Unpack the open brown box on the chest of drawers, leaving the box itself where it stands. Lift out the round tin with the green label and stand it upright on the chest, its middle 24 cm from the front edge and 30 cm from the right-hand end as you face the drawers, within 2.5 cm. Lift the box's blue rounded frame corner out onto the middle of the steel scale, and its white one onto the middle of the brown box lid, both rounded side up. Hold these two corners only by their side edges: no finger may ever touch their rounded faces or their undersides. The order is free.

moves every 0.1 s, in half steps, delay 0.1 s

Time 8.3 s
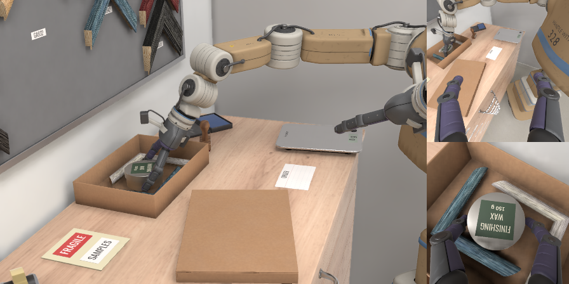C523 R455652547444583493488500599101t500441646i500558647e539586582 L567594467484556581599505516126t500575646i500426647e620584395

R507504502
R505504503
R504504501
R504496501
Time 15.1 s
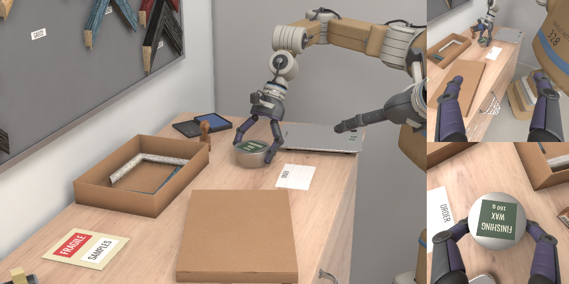C523 R520652573463583458425501567077t500451646i500545646e575589647 L567594468484556581599505516126t500575646i500426647e620584395

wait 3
R501494498
hold
R501494498
hold
hold
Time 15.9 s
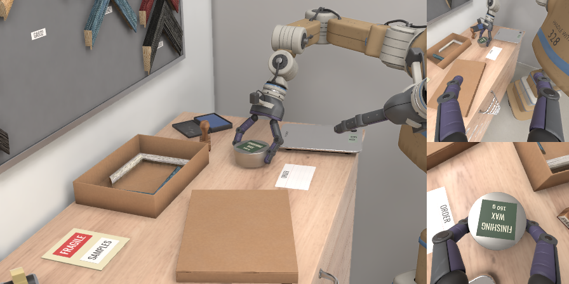C523 R519652572463583458425501567077t500451646i500545646e574589647 L567594468484556581599505516126t500575646i500426647e620584395

hold
R502498500
R502500500
R504502499
R504502499
R504502499
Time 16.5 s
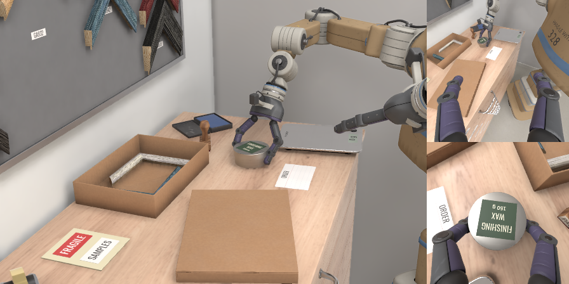C523 R519653572463583458425501567077t500451646i500545646e574589647 L567594468484556581599505516126t500575646i500426647e620584395

R502502500
R502496500
hold
hold
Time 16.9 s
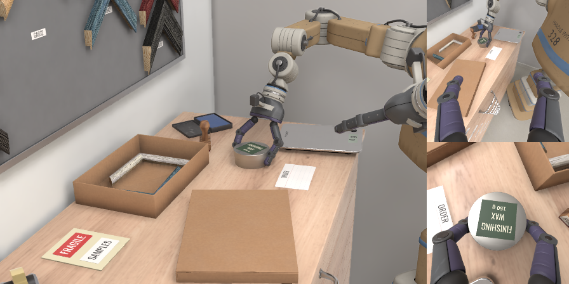C523 R519653572463583458425500567077t500451646i500545646e574589647 L567594468484556581599505516126t500575646i500426647e620584395

R504496499
hold
hold
Rt500521498i500466493
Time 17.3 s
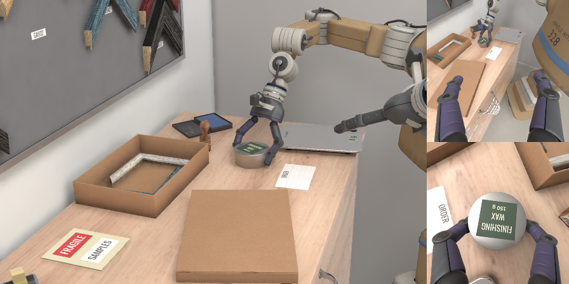C523 R519653572463583458425501567079t500450646i500546646e574589647 L567594468484556581599505516126t500575646i500426647e620584395

Rt500510500i500484499
Rt500499500i500501500
Rt500497500i500502500
R502498500t500496500i500504500
Rt500489500i500512500
Rt500490500i500512500
Rt500495500i500507500
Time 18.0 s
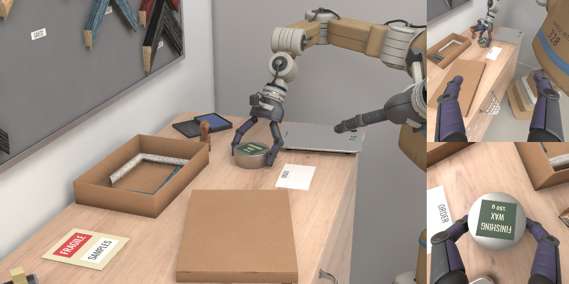C523 R519653572463583458425501567100t500440646i500557647e574589647 L567594468484556581599505516126t500575646i500426647e620584395

Rt500501500
hold
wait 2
R504486499
R504470499
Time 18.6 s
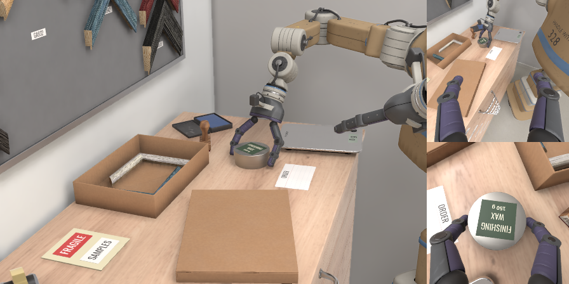C523 R519652572463583458425501567101t500441646i500558647e574589647 L567594468484556581599505516126t500575646i500426647e620584395

R502448500
R500428498500502500500t500507500i500494500
R486416485500508502500t500513500i500488500
R468418471499516506500i500488500
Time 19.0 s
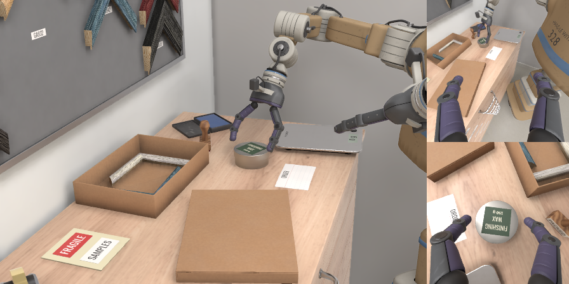C523 R518638571462582458427500568089t500448646i500553647e572585646 L567594468484556581599505516126t500575646i500426647e620584395

R448446455498526509500i500488500
R435478444497532511500t500503500i500488500
R430496439497536511500t500504500i500488500e428474425
R430504441497536511500t500506500i500488500e433478418
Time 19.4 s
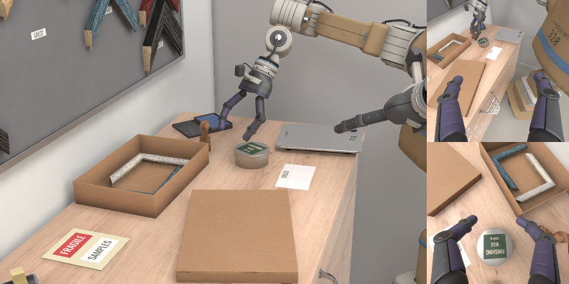C523 R504632561448579467444498583066t500455646i500538647e559579634 L567594468484557581599505516126t500575646i500426647e620584395

R430504439497536513500t500508500i500495500e434484407
R430504441497536513500t500512500i500495500e441490401
R428504439495536514500t500502500i500495499e447490393
R428506439496536515500t500508499i500483497
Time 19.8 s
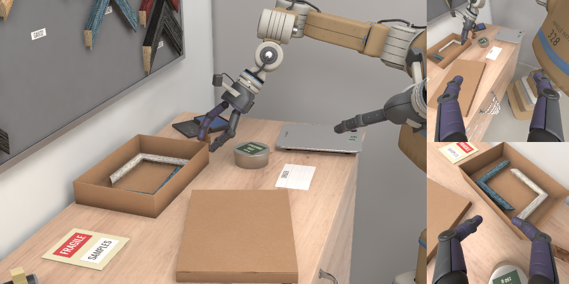C523 R488633548435574480467497594048t500466646i500531647e547576613 L567594468484557581599505516126t500575646i500426647e620584395

R428506439497536515500t500503500i500497500
R430506441497536513500t500512498i500488497
R431504443495536514500t500501500i500507501
R429506443497536513500t500499501
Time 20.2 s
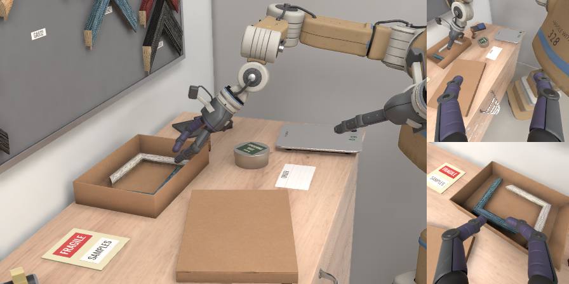C523 R474634537427568495490497599031t500473645i500521645e541576594 L567594467484556581599505516126t500575646i500426647e620584395

R436506448497532513500i500509502
R448504457497526511500
R464502472498518509500
R478500485499512506500
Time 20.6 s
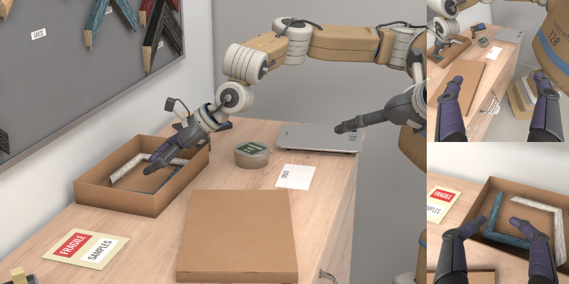C523 R460635526423563511513500599043t500470646i500529647e543581564 L567594467484556581599505516126t500575646i500426647e620584395

R491500496
hold
hold
hold
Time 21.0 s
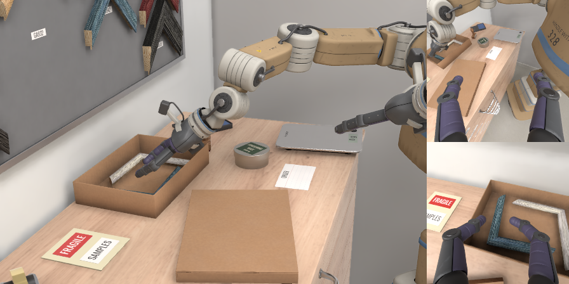C523 R458636525422561512515500599043t500470646i500529647e544582561 L567594467484556581599505516126t500575646i500426647e620584395

hold
hold
R504498507
R504498509
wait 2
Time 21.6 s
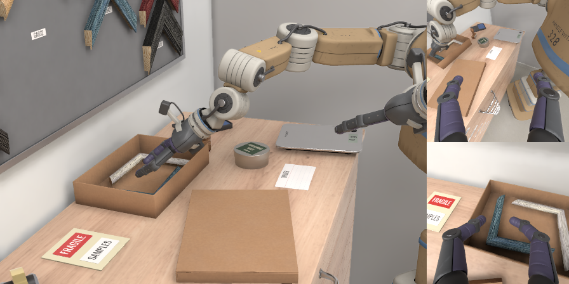C523 R459636526422561512515500599043t500470646i500529647e544582562 L567594467484556581599505516126t500575646i500426647e620584395

R503498503
R499504502
R490512502500500498500
R482526500499500496500
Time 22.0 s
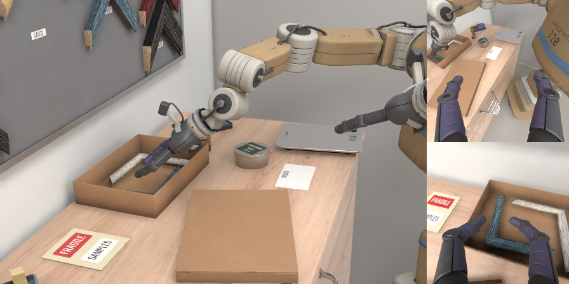C523 R457637526422562512516500599043t500470646i500529647e544583561 L567594467484556581599505516126t500575646i500426647e620584395

R477538499499500494500
R482542502
R491542504
R497536505
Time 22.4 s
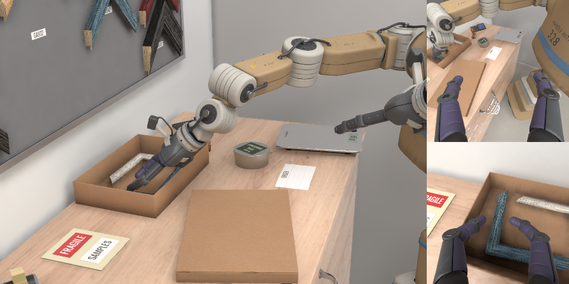C523 R453647526424564512516500599043t500470646i500529647e546590553 L567594467484556581599505516126t500575646i500426647e620584395

R503526505
R505520505
R505516505
R507508502
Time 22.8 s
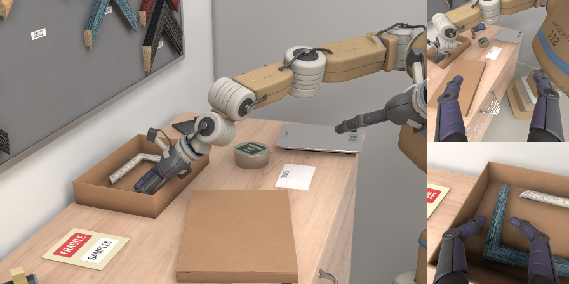C523 R452652526424564512516500599043t500470646i500529647e547594552 L567594467484556581599505516126t500575646i500426647e620584395

R507500504
hold
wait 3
Rt500503499i500496499
Rt500510498i500486497
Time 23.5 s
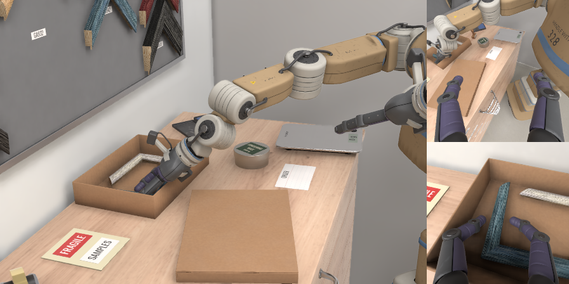C523 R452653526424564512516500599043t500470646i500529647e547594552 L567594467484556581599505516126t500575646i500426647e620584395

Rt500504499i500494499
Rt500511497i500485496
Rt500500501i500500501
Rt500504500i500494499
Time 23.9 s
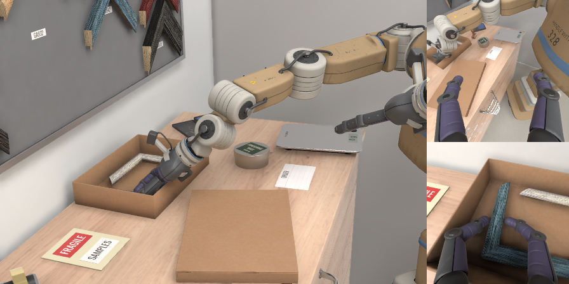C523 R452653526424564512516500599025t500478644i500519645e547594552 L567594467484556581599505516126t500575646i500426647e620584395

Rt500510497i500485495
Rt500518493i500475489
hold
Rt500519493i500475489
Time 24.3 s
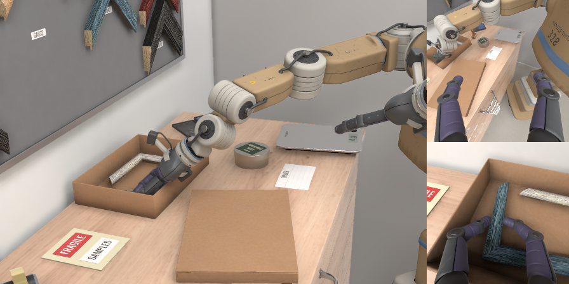C523 R452653526424564512516500599019t500480645i500516644e547594552 L567594467484556581599505516126t500575646i500426647e620584395

hold
hold
Ri500474488
R505496505
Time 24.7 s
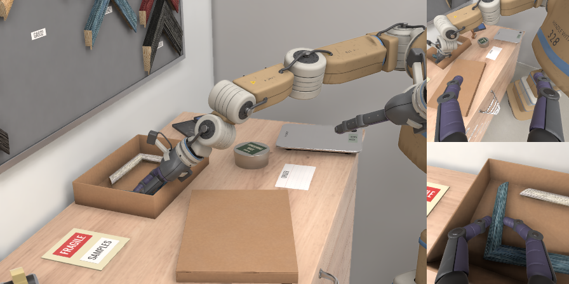C523 R452653526424564512516500599018t500482645i500516645e547594552 L567594467484556581599505516126t500575646i500426647e620584395

R505488505
R507476504
R507460504
R508444506
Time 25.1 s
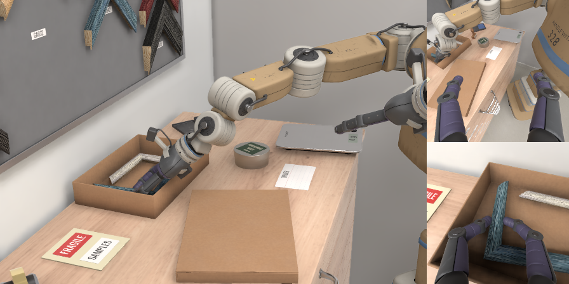C523 R452648526424564512516500599018t500482645i500516645e547592552 L567594467484556581599505516126t500575646i500426647e620584395

R515426504
R525416502
R545432497
R561456496
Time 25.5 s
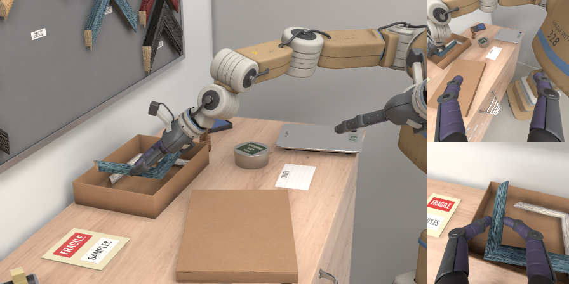C523 R457633525424564512515500599018t500482645i500516645e545581558 L567594467484556581599505516126t500575646i500426647e620584395

R553474497
R535484500
R519492502
hold
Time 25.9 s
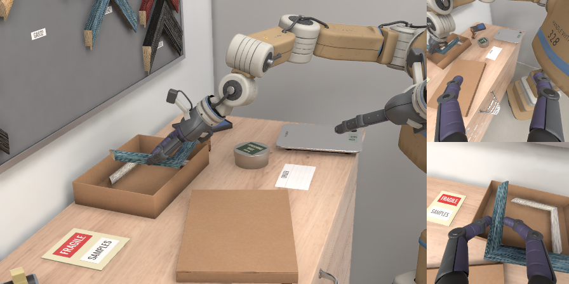C523 R464630524424564512515500599018t500482645i500516645e544577562 L567594467484556581599505516126t500575646i500426647e620584395

R505498503
hold
hold
R511498510500504500500
R521498518500508500500
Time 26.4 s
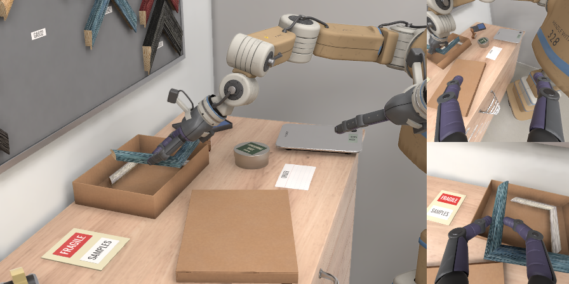C523 R465630524424564512516500599018t500482645i500516645e544577562 L567594467484556581599505516126t500575646i500426647e620584395

R539498532500514500500
R556496542500520500500e507470502
R569496555500528500500e524430488
R581498569500536498500e536414477
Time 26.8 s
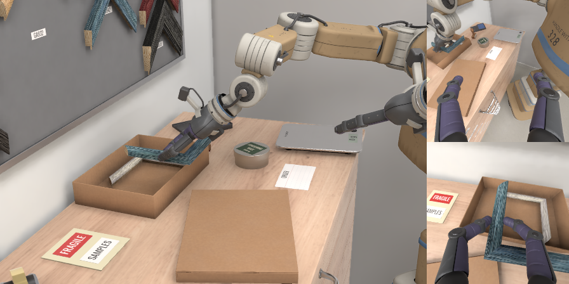C523 R473630531426564520527501596018t500482645i500516645e546569563 L567594467484556581599505516126t500575646i500426647e620584395

R585498578501538498500e539426474
R587498580501540498500e539438476
R585498578501538498500e534452479
R582498577501538498500e533458482
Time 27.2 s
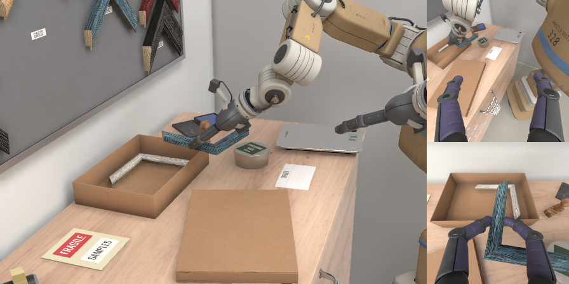C523 R489630544432564536548501588018t500482645i500516645e552557560 L567594467484556581599505516126t500575646i500426647e620584395

R582498575500538498500e533462484
R583498572500538498500e535464483
R583498572501538498500e537466483
R586498576501540498500e536468487
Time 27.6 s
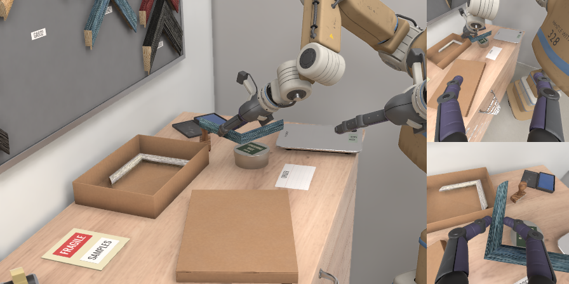C523 R506630560444564552569501573018t500482645i500516645e559548558 L567594467484556581599505516126t500575646i500426647e620584395

R586498576501538498500e523476501
R584498574500538498500e510482514
R582500575500538498500e508482517
R584502576500538498500e503486522
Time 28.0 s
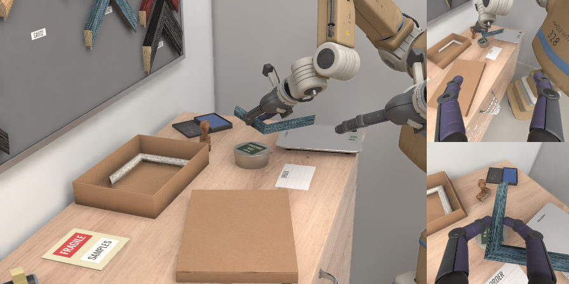C523 R524630576459564565585501552018t500482645i500516645e565541559 L567594467484556581599505516126t500575646i500426647e620584395

R584506574500538498500e493494529
R581516571501536498500
R561538555501528498500
R541560535500520498500e450552506
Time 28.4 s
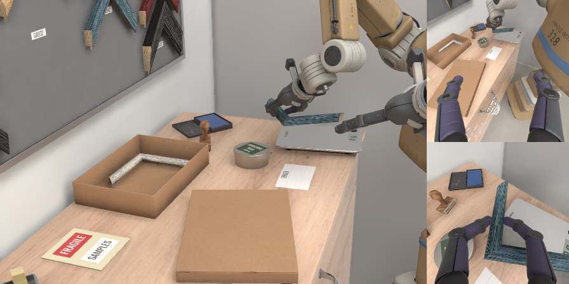C523 R543633593480564574597501526018t500482645i500516645e562541565 L567594467484556581599505516126t500575646i500426647e620584395

R521562520e451560500
R508550508e463554492
R504536501t500517493i500473487e473542492
R504526501e482532494
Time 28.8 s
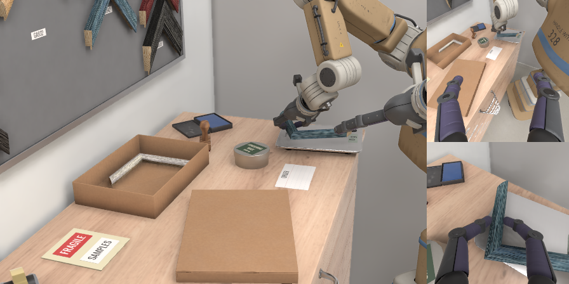C523 R547644596485564575598500519018t500482645i500516645e555550565 L567594467484556581599505516126t500575646i500426647e620584395

R502514501e489518498
hold
hold
hold
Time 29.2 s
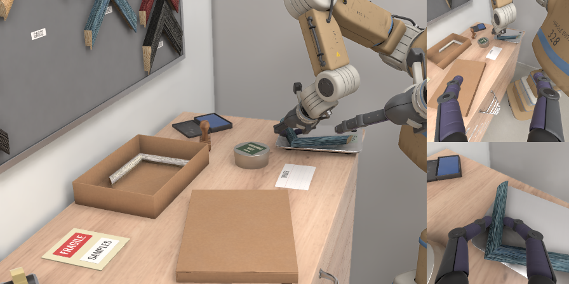C523 R547648596485564575598500519018t500482645i500516645e552554564 L567594467484556581599505516126t500575646i500426647e620584395

hold
hold
R500498500
R500498498
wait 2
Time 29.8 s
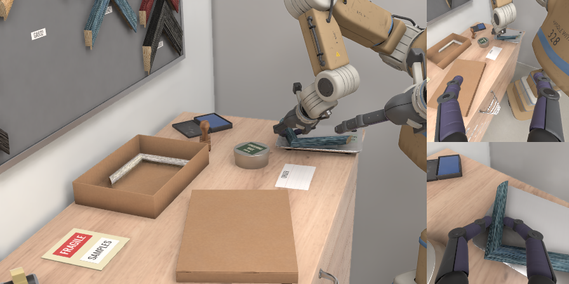C523 R547648596485564575598500519018t500482645i500516645e552554564 L567594467484556581599505516126t500575646i500426647e620584395

hold
R504498501
R506500499
R505504497
R504504499
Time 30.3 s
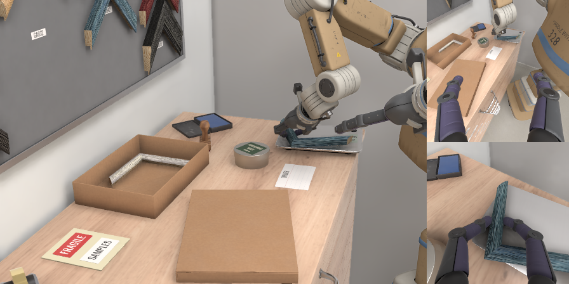C523 R547649595485564575598500519018t500482645i500516645e552555563 L567594467484556581599505516126t500575646i500426647e620584395

R502504501
R502504501
R502504501
R502498501
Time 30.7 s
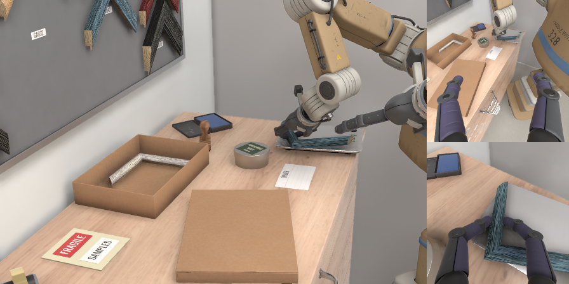C523 R547649595485564575598500519018t500482645i500516645e552556563 L567594467484556581599505516126t500575646i500426647e620584395

hold
hold
hold
hold
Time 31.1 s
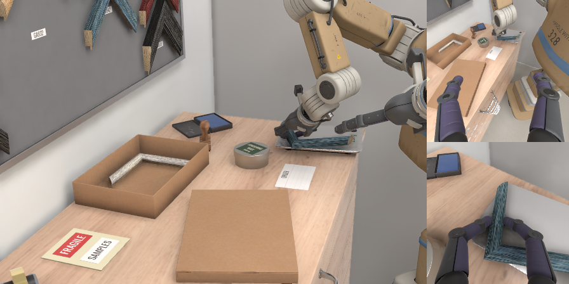C523 R547649595485564575598500519018t500482645i500516645e552555563 L567594467484556581599505516126t500575646i500426647e620584395

hold
Rt500509497i500484494
Rt500501500i500498500
Rt500498500i500502500
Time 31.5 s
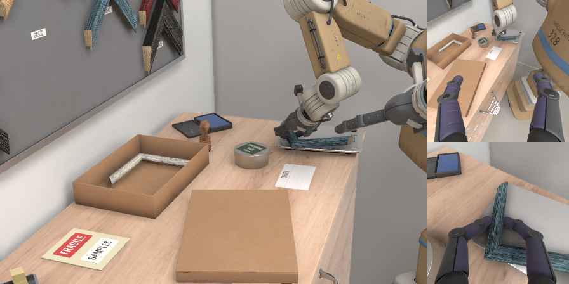C523 R547649595485564575598500519019t500481645i500517645e552555563 L567594467484556581599505516126t500575646i500426647e620584395

Rt500497500i500504500
Rt500492500i500509500
Rt500491500i500510500
R500498502t500494501i500508501
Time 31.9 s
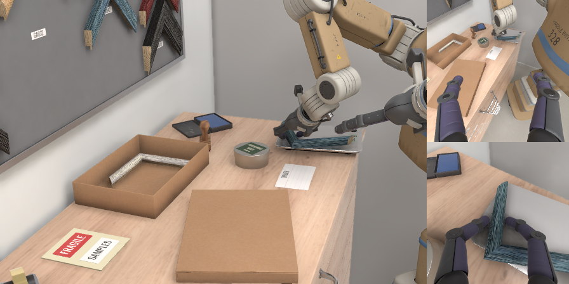C523 R547649595485564575598500519035t500473645i500525646e552555563 L567594467484556581599505516126t500575646i500426647e620584395

Ri500504501
hold
hold
R502486501
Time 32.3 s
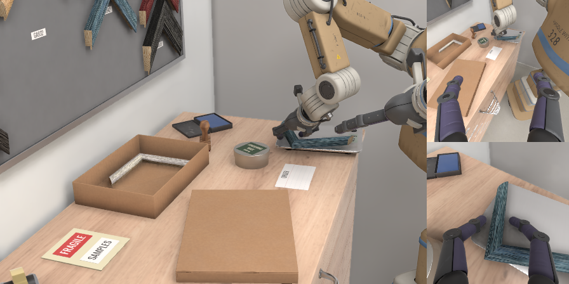C523 R547649595485564575598500519041t500471646i500529647e552555563 L567594467484556581599505516126t500575646i500426647e620584395

R502472501
R503448503
R498428500t500494500i500506500
R480416493500494498500t500483500i500517500e552428518
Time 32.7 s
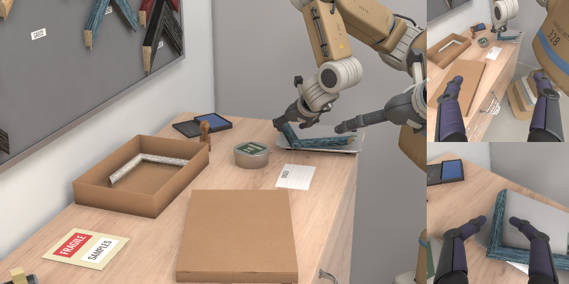C523 R547641595485564575598500520042t500470646i500529647e554550565 L567594467484556581599505516126t500575646i500426647e620584395

R457420486497486497500t500480500i500520500e558432511
R430450476495478497500e526470512
R408484469493472496500e487508515
R395504468492468494500e469526516
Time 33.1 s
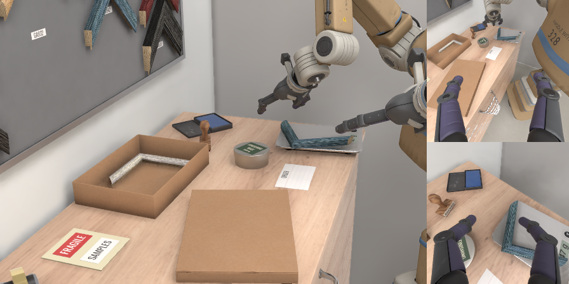C523 R533629589477568569594498534082t500450646i500549647e562539571 L567594467484556581599505516126t500575646i500426647e620584395

R395508468493468496500e467530516
R399508467493468496500e469532516
R399508467491466496500e471532515
R399510467491466496500e472532513
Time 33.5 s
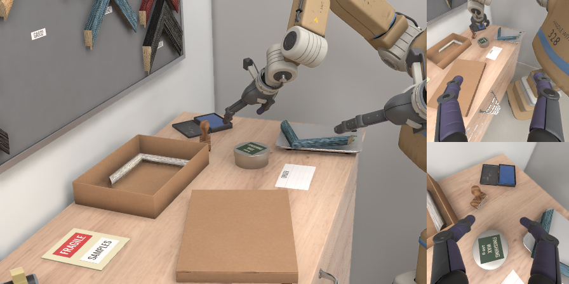C523 R510631582466573559584496554083t500450646i500549647e556544575 L567594467484556581599505516126t500575646i500426647e620584395

R395510466491466496500e471536509
R397510467491466496500e470538505
R397510467491466498500e472542503
R395510466491466498500e467554502
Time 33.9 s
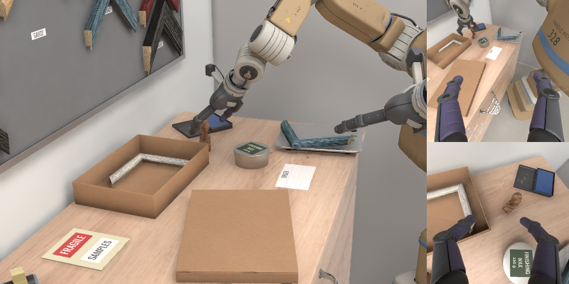C523 R487633574456578544568497573083t500450646i500549647e551551576 L567594467484556581599505516126t500575646i500426647e620584395

R399510465491468496500e467562498
R409510471491470496500e469562491
R424510477493474498500e475562483
R449506484496482499500e485550479
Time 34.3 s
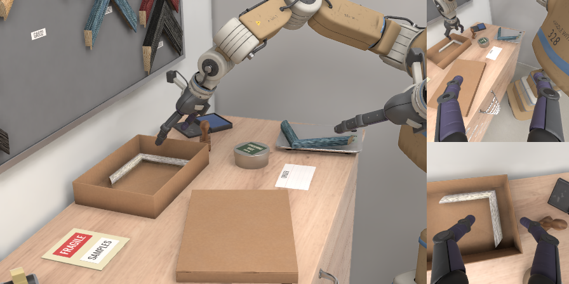C523 R467635567452582530552499586083t500450646i500549647e545563574 L567594467484556581599505516126t500575646i500426647e620584395

R471504491496490501500e489536480
R486502495
hold
R504500501500498500500
